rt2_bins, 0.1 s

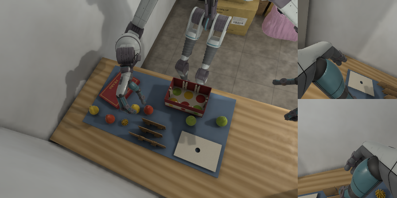R 742 -3 229, 21 72 -67, 98 -16 13, 45, tips 21 24 154, 30 90 155, 6 89 155. L 454 513 326, 43 -68 -59, -82 -57 7, 119, tips 21 14 152, 30 -130 154, 6 -130 154. Base. Camera 929 300 965, -30 -34 -89, -55 83 -13

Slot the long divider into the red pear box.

0 136 133 120 117 129 134 196 128 131 128 128 125 128 128 125 128 125 121 125 133 124 108 0 128 128 128 128 128 128 128 128 128 128 128 128
